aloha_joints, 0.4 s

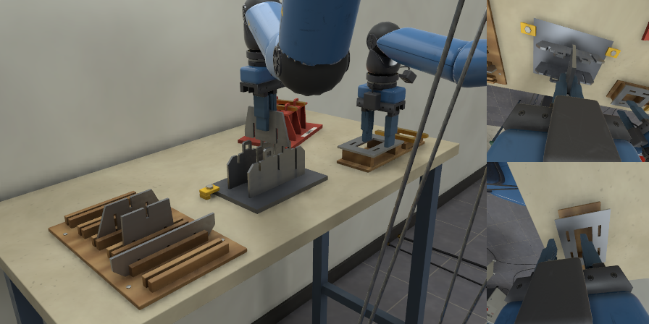R joints 15 -11 107 0 -96 -106, 360 -294 67, 0 0 -100, 100 0 0, 48. L joints -33 18 85 0 -104 37, 470 -40 143, -1 0 -100, 6 -100 0, 9. Torso joints 845. Base. Camera -211 631 438, 70 -62 -37, -68 -74 -4
[-0.579, 0.320, 1.492, 0.001, -1.818, 0.642, 0.10, 0.270, -0.187, 1.860, 0.000, -1.671, -1.843, 0.51, 0.845, 0.000, 0.000, 0.000]

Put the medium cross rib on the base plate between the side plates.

[-0.580, 0.317, 1.446, 0.001, -1.759, 0.589, 0.00, 0.274, -0.186, 1.858, 0.002, -1.670, -1.846, 0.51, 0.845, 0.000, 0.000, 0.000]
